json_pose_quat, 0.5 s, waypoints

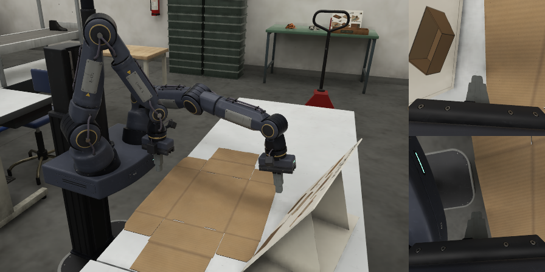R 268 -53 43, 0 1 -100, 100 -7 0, 0. L 705 -5 44, 17 1 -99, -98 7 -17, 0. Base. Camera 879 -1022 684, -37 83 -41, 91 41 1
{"right": {"position": [0.268, -0.053, 0.043], "rotation": [0.002, -0.731, -0.683, -0.002], "gripper": 0.000}, "left": {"position": [0.705, -0.005, 0.044], "rotation": [0.067, -0.679, 0.729, -0.054], "gripper": 0.000}, "base": [0.000, 0.000, 0.000]}

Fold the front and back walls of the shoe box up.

{"right": {"position": [0.270, -0.058, 0.006]}, "left": {"position": [0.703, -0.009, 0.007], "rotation": [0.067, -0.682, 0.726, -0.053]}}
